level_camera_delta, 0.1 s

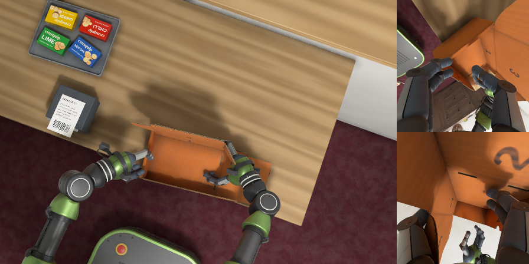R 50 1487 148, -66 66 36, -16 35 -92, 89, tips 0 -55 146, 12 50 145, -12 53 147. L -153 1413 127, 49 86 13, 66 -46 60, 34, tips 0 25 145, 12 -28 146, -12 -25 147. Base. Camera 2309, 0 99 15, 100 0 0

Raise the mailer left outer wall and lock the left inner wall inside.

R497509499504500499504t500499500i500506502m500500500 L503502514518524520500t500501500i500503500m500500499 B500500500
